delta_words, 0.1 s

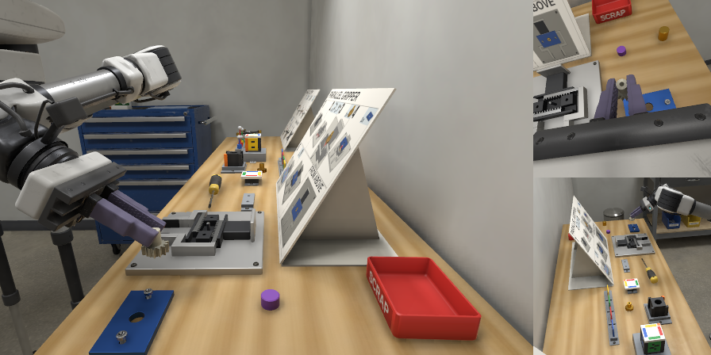R -144 161 333, 82 58 -4, -5 0 -100, 15. Base. Camera 1065, 0 28 96, 100 1 0

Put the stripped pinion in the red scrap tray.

R right 25 down 1 near 2 tipaway 0 close 15 B500500500
